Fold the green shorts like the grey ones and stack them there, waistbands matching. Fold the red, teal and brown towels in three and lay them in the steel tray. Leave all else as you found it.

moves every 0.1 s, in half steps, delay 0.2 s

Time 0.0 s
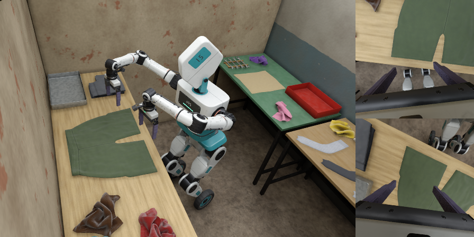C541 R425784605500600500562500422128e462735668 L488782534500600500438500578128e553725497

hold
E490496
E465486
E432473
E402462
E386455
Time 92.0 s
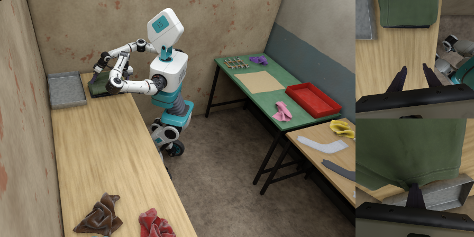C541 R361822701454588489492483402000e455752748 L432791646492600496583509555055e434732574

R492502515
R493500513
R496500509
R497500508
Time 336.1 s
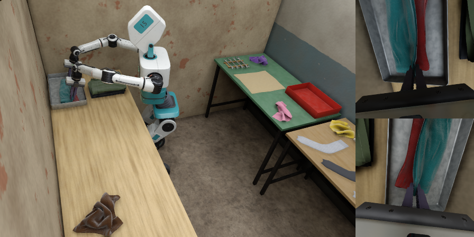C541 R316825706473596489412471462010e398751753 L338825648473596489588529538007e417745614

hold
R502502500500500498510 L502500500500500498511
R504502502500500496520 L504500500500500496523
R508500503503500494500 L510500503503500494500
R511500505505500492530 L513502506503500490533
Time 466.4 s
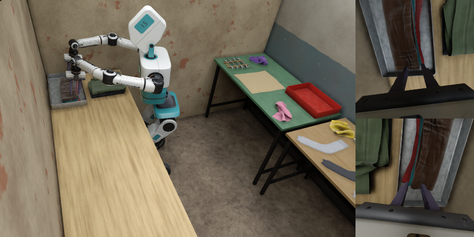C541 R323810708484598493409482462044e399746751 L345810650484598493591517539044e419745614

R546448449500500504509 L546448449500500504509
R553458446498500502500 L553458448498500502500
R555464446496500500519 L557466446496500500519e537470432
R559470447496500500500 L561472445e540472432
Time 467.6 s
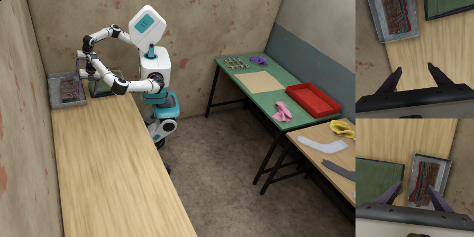C541 R358786676479597490410477462090e403729751 L379786615478597489589524538090e445731568

R566488452500500500508 L556488436502500500507e566516452
R562490457502500500500 L551490444e563514459
R555492462502500500503 L546492451500500500503
R540494471 L535494462
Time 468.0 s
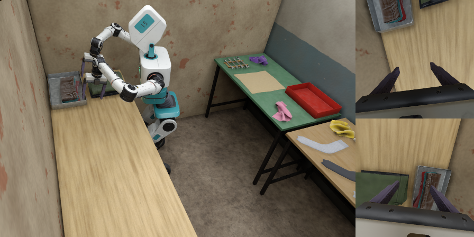C541 R372783666478597490411475462107e405723745 L390783603477597490589525538107e460733556

R526498481 L521496474
R513498492 L509498489
L502500496
R500500500
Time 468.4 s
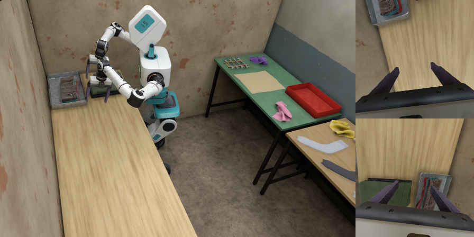C541 R383781658477597491411475462110e406720739 L400781593477597491589525538109e469736551

hold
hold
hold
hold
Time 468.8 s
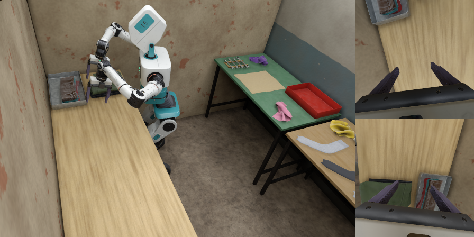C541 R384781658477597491411475462110e406720739 L400781592477597490589525538109e470736550

hold
hold
hold
hold
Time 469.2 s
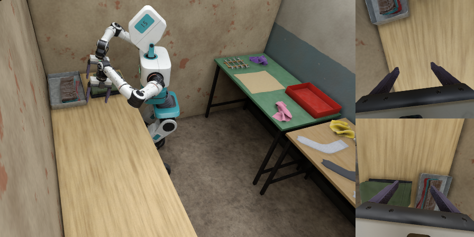C541 R383781658477597491411475462110e406720739 L400781592477597490589525538109e470736551

done
